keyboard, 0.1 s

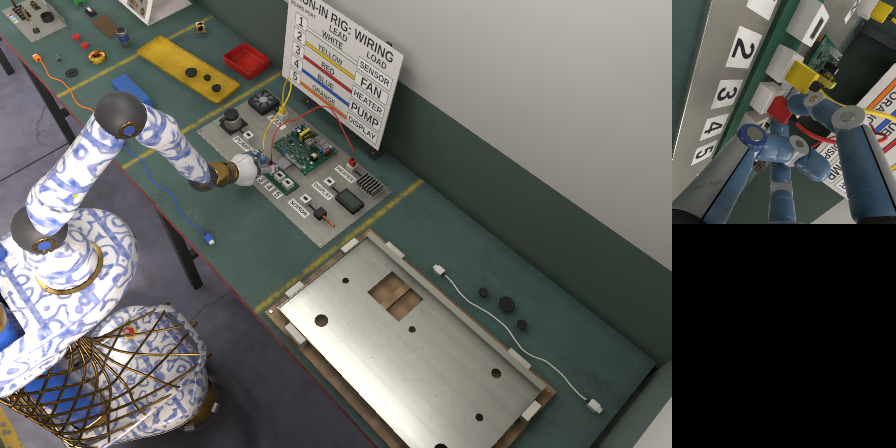R -198 1253 1042, 57 55 61, 41 -83 36, 23, tips 0 28 100, 15 4 147, -14 3 146. Base. Camera 2118, 0 83 56, 100 0 0

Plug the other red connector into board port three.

> d1 r1 w1 k2 j1 x15
